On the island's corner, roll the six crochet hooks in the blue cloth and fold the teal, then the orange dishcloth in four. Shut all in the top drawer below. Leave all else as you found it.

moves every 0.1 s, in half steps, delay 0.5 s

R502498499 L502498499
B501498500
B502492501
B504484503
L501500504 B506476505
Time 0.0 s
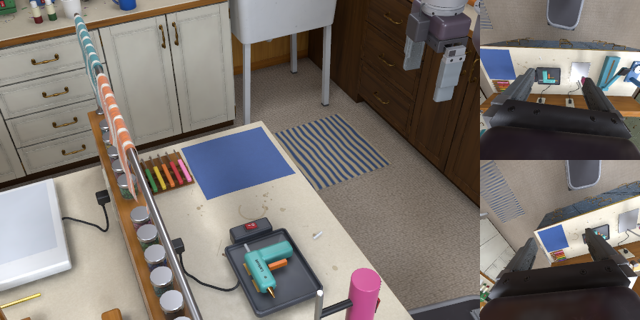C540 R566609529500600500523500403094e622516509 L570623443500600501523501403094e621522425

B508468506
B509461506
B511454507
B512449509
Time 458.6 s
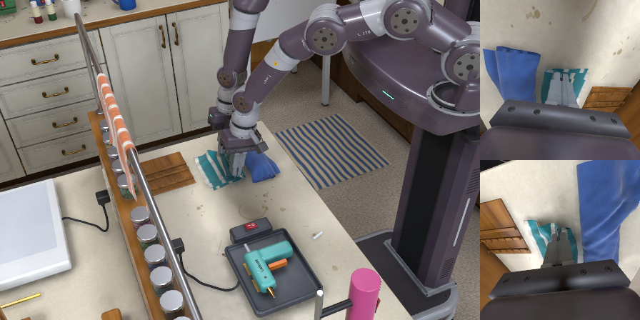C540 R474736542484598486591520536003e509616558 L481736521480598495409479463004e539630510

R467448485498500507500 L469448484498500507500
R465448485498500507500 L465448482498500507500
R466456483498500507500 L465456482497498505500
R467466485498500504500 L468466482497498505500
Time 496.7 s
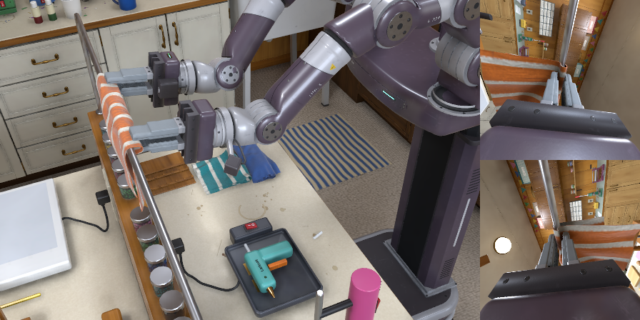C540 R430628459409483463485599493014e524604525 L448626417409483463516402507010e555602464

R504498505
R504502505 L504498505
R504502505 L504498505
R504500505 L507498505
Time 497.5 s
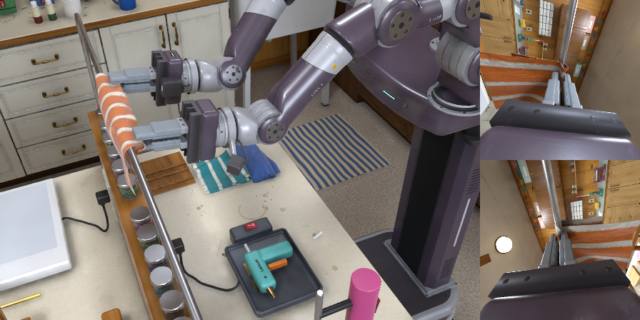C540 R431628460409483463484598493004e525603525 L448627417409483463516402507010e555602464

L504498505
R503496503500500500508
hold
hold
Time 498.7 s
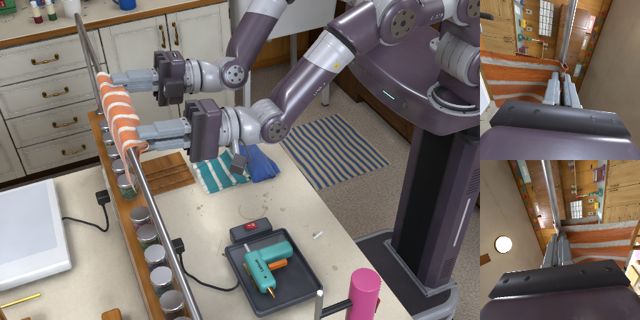C540 R432628460409483463484598494003e525602525 L449627418409483463516402507010e556601465

hold
R503498503498500501505 L501498502500500500497
L501498502500500500505
L503496503500500500505
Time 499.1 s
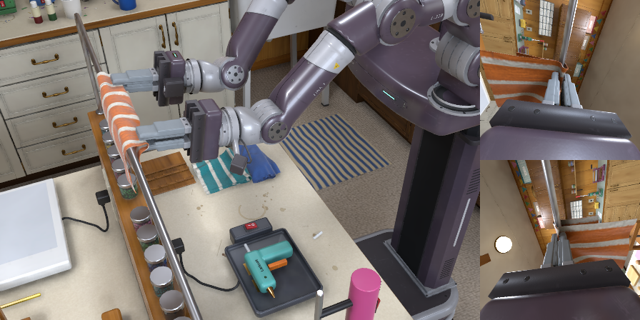C540 R432628460409483463484598494003e525602525 L450628418409483463516402507010e556602465

hold
hold
hold
hold
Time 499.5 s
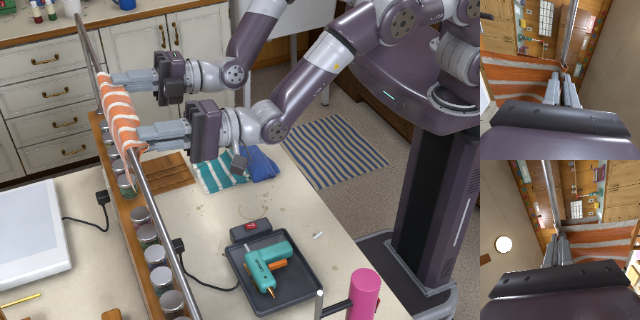C540 R432628460409482463484598493003e525603525 L449628418409483463516402507009e556602464

hold
R512494508502500496500 L512494508500500497500
R523490512502500493500 L523492512503500495500
R530488515504500492500 L530488515502500493500
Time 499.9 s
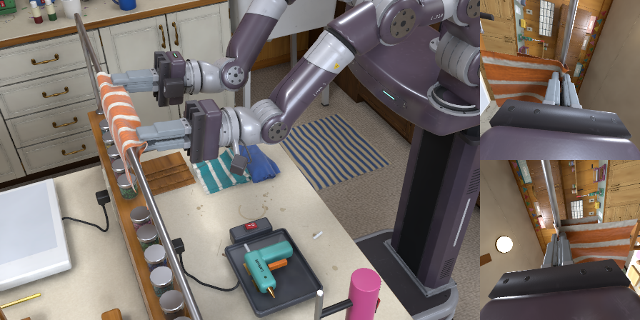C540 R432628460409482463483598493003e525603525 L450628418409483463516402507009e556602465

R531490513504500492500 L531488513502500493500
R528492513502500493500 L528492513502500493500
R528496513501500492500 L526496513504500492500
R528498513502498490500 L527498514504500492500
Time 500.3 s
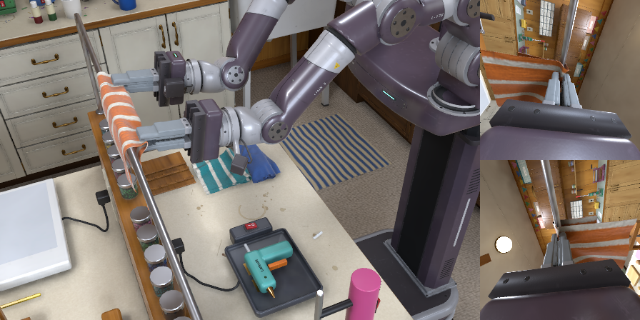C540 R434628461409484463485599494003e527599526 L451628418409484463514401506009e558599466

R530498515504494489500 L530498515505500491500
R533500515504492489500 L534498517504500489500
R534500517504494489500 L532500518504500489500
R534500517504494489500 L532500518504500489500
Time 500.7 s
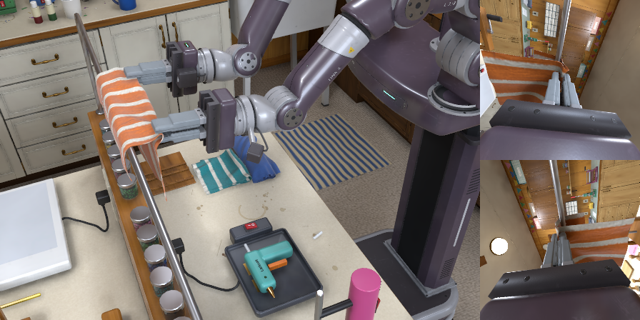C540 R440627463408490462491599496003e531592528 L457626421408490462509401504009e563593468

R532500518504494489500 L532500518504500489500
R532500518504492489500 L532500518504498489500
R531500519504492489500 L531500519504498489500
R529500520506494488500 L531500519504500489500
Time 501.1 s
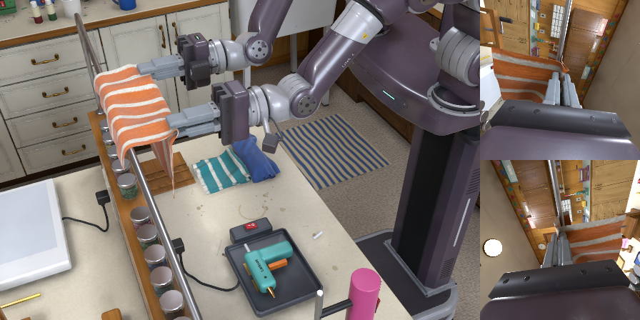C540 R447627466409498458499600499003e535585532 L464626424407498462502400501009e569588471

R528500519504494489500 L528500519504500489500
R527500517504492489500 L527500517504500489500
R524502517503492488500 L524500517504500489500
R521506517505492483500 L521504517504500486500
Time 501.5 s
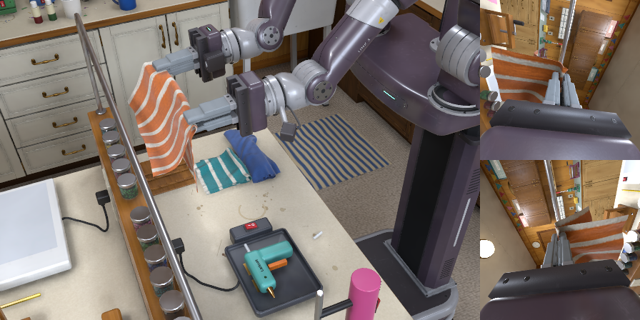C540 R453627469411506455506600501003e538580536 L469627427408506462495400498009e574584473

R519508518505492481500e508490514 L519508518506500485500e512476508
R518512519505490481500 L518512519507500484500e509476508
R516518520505490481500e501492514 L516518520506500482500e505478506
R515522522504490479500e502496512 L515522522506502482500e501480504
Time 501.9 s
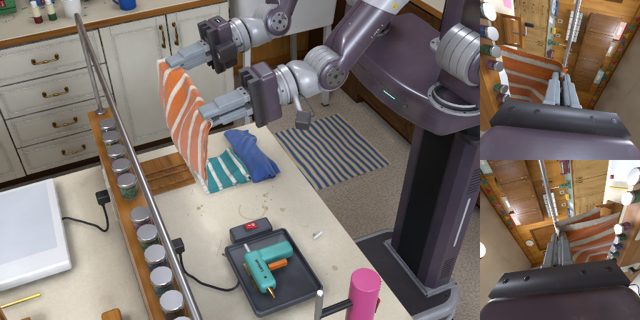C540 R459628473415515450515599506003e543573542 L476628430409515462486401494009e581579477

R515524522504490479500 L515526522509502482500e501484504
R515524522505488481500e499496511 L515524522507502484500e500488503
R515524522505490481500 L515524522506500482500
R513526523507496479500 L513526520508500481500
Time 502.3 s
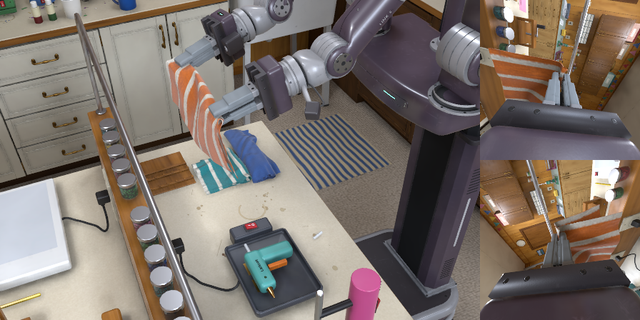C540 R463631476421528445527596511003e545569547 L480630434411528463475404489009e583574479

R512526524509502480500 L512524521509502482500
R512528521511504481500 L512528521509504482500
R512528521512504483500 L512530521509502482500
R512530521510504484500e498502501 L510530522509502482505e487492500
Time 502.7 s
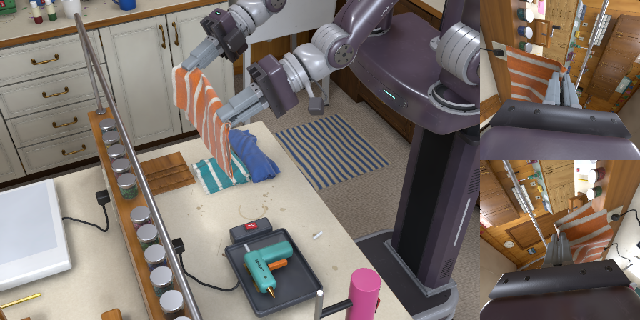C540 R466636481431541440540590516003e544568551 L483636438415541466462409485009e584571480

R513530523509504482500 L512528524509502482500
R510530522511506481500 L512530524508502481500
R512530521512506483500 L510528522508502481505
R512524518510504487500 L509524518507502484500
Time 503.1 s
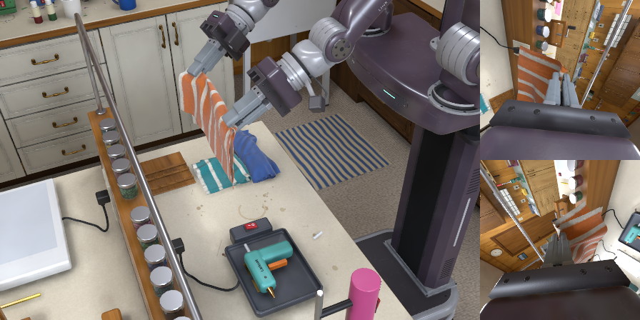C540 R468642485437553443551583521003e544567552 L485641442421552469451415480008e583571480

R508520517508504488500 L510520515506500488500
R507518515507502489500 L510516515505500491500
R510520515507502489500 L509520518506500488500
R512526518509502485500 L511526520507502484500
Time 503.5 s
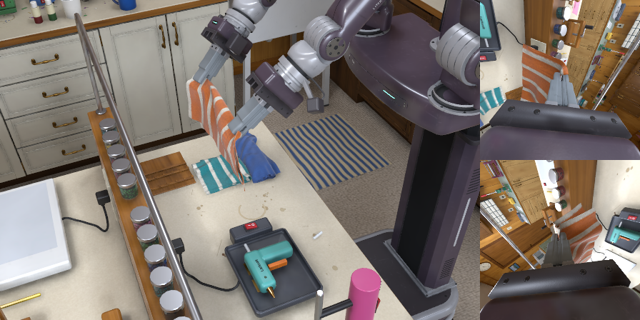C540 R470649489443565450562574525003e544568553 L487648447428565474440424476003e581570480

R513530520512502483500 L512530521508500481500
R515532522513502482500 L512530521508500481500
R513532523513504482500 L515532522508500478500
R513532523513504482500 L515532522508500478500
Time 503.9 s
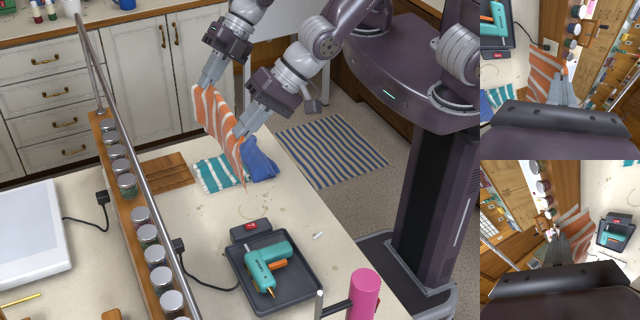C540 R472655493448574457570566528003e543568552 L489654450436573479432432472003e579570480

R513532520512504483500 L515532522507500479500
R513532520513502482500 L515534522508500481500
R515534522513502482500 L513532523509500480500
R515532522513502482500 L515532522508500478500
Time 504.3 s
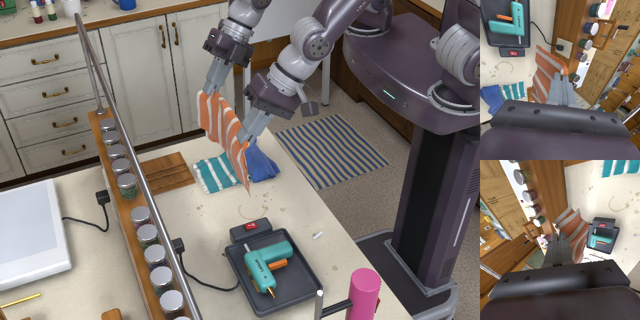C540 R474662497457583465578554532003e540570551 L491661454447583483423444469003e575572480

R515532522515504483500 L513532520508500478500
R513532520515504483500 L513534520508500478500
R511524514510502487500 L510524515506500485500
R506510508 L506510508
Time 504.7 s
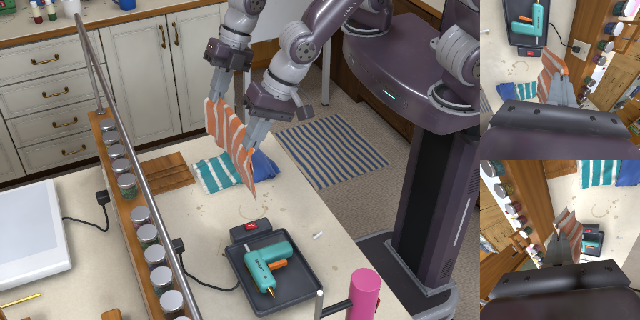C540 R477669501468591474585539535003e537573549 L494668459460591489415459466003e569574479

hold
hold
R503498500
hold
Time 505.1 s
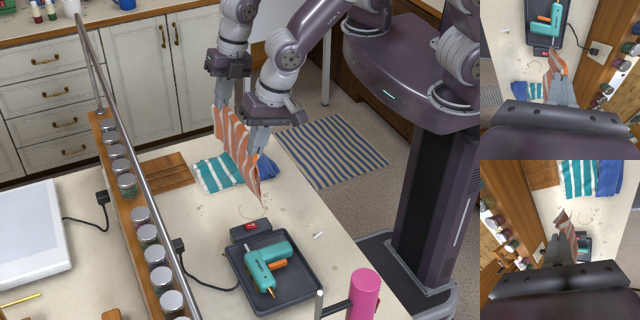C540 R479676505480597485590524536003e533577547 L496676463475597494410475464003e564578479

hold
R500500497 L500500497
hold
hold
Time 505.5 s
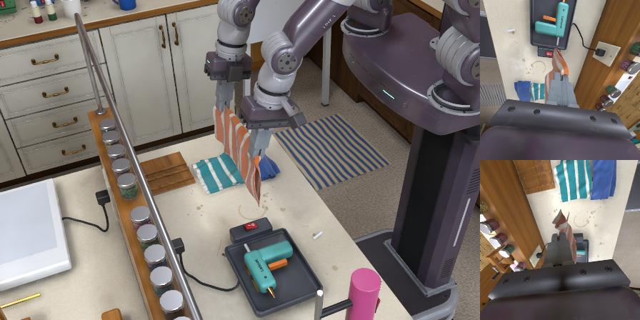C540 R480677506481597486590523536003e533577547 L497676464476597495410476464003e564578479

R501498502
hold
hold
hold
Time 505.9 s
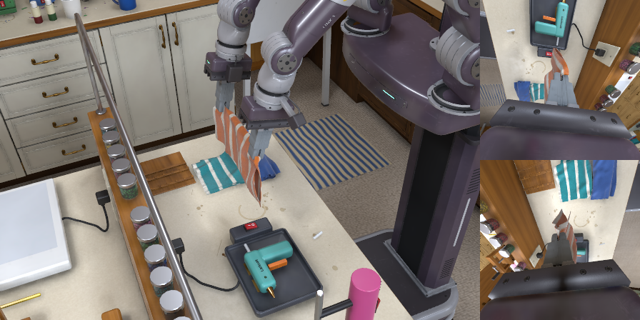C540 R479677506481597486590523536003e532577546 L496677463476597495410476464003e563578479

hold
hold
hold
hold
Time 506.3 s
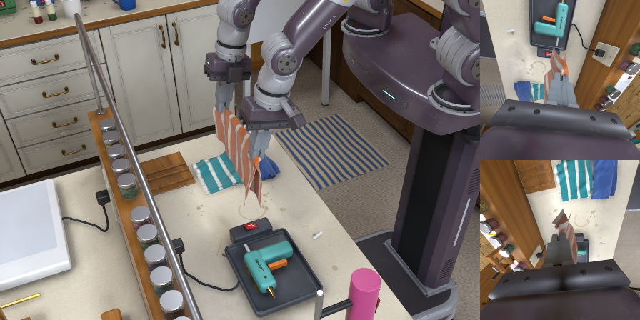C540 R479677506481597485590523536003e532577546 L496676463476597495410476464003e563578479

hold
hold
hold
hold
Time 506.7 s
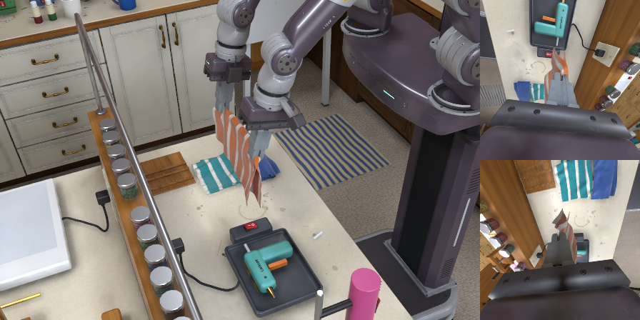C540 R479677505481597486590523536003e532577546 L496677463476597495410476464003e563578479

hold
R499504498500490500500 L513504510500490500500
R495510497501482502500 L524510517497480500500
R495514497500478503500 L528512519497476500500
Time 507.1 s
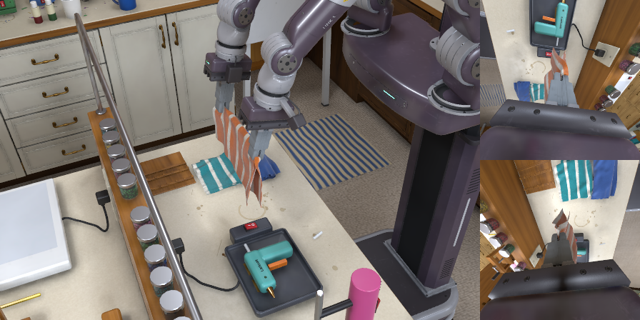C540 R479677506481597485590523536003e532577546 L496677463476597495410476464003e563578479

R495514497500478503500 L528512519499476498500
R495512497501478504500 L528514519499476498500
R496512495503476503500 L527514517499476498500
R496512495501476502500 L527514517499476498500
R496514495500478503500 L527512517498478501500
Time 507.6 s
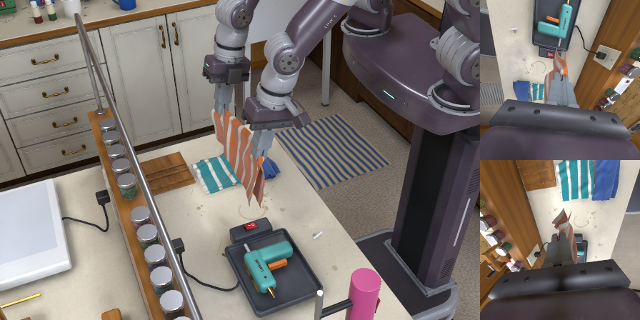C540 R478679505482597484587523544003e531579546 L499678465477597491414475456003e565577481

R496514495500478503500 L525512518498478501500
R498512494501478504500 L525512518499476498500
R499512493501478504500 L524514517499476498500
R499512493501478502500 L521514517497476500500
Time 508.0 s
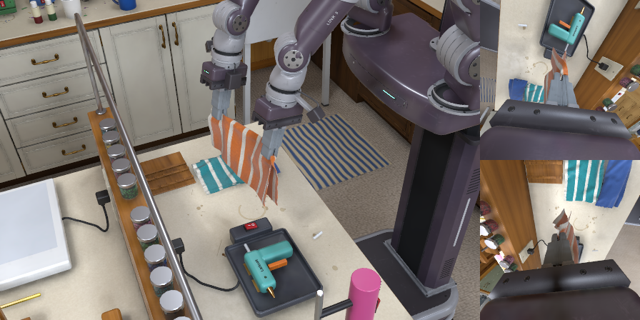C540 R477682504483597482577524559003e528581545 L505682469480597487423476441003e566577484

R499512493501478502500 L522512518499476498500
R498512494500478503500 L522512518500476500500
R502514493500476503500 L521514517500476500500
R504514492500476500500 L521514517500476500500
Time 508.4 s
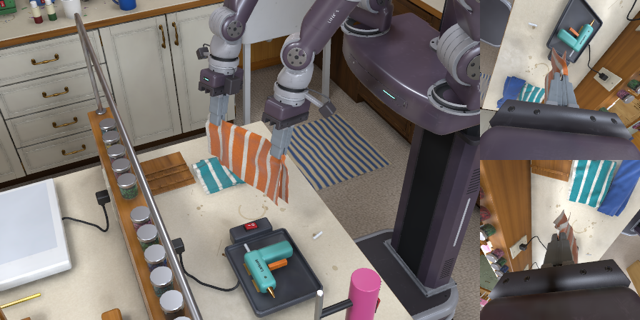C540 R476685502484597480566526571003e526583544 L510685472483597482434475429003e567578487

R503512488500478500500 L519512518500478500500
R502512486500478500500 L521514519500478500500
R505514483500476500500 L519514521500476500500
R506514482500476500500 L519514521500476500500
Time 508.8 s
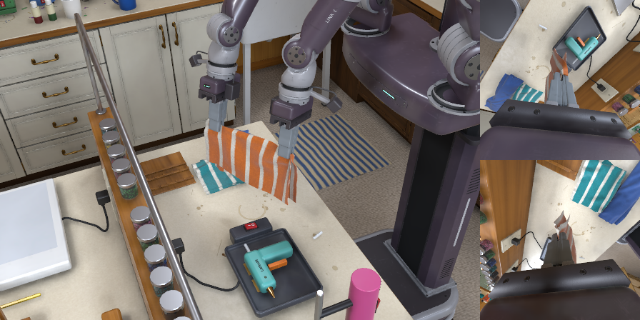C540 R475688501486597478553526581003e524586543 L514688476486597478448474419003e567580489

R508514481498476501500 L518514519500476500500
R508512481498478501500 L518514519500478500500
R508512481500478500500 L517512517500478500500
R509514480500476500500 L517512517500476500500
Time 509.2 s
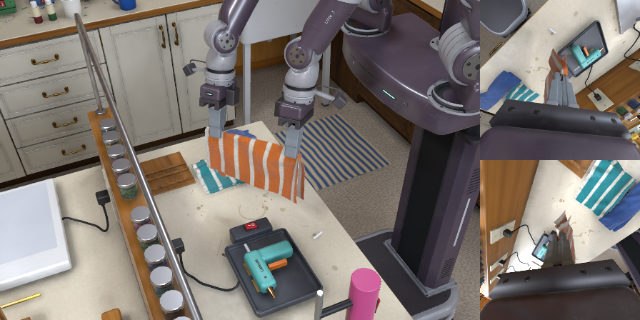C540 R475692498490597476538525589003e522590541 L518691480490597476463474411003e566581492

R508512478500476500500 L517514517500476500500
R509512480500478500500 L515514516500478500500
R509512480498478501500 L511512514501478502500
R511512478498478501500 L513512513501476502500
